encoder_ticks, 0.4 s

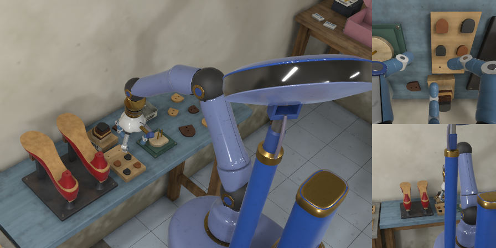R joints 0 24 1 106 -1 46 -57, 516 4 76, 6 0 -100, 53 85 3, 60, tips 0 -47 147, 29 16 135, -30 17 136. Torso joints 479. Base. Camera -392 917 1373, 44 -59 -68, -73 -67 12
2049,2325,2057,3259,2042,2568,1398,60,0,-47,147,29,16,135,-30,17,136,479,0,0,2048

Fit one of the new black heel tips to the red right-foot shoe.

2030,2336,2058,3300,2036,2514,1422,42,0,-28,135,24,14,131,-23,14,131,479,0,0,2048
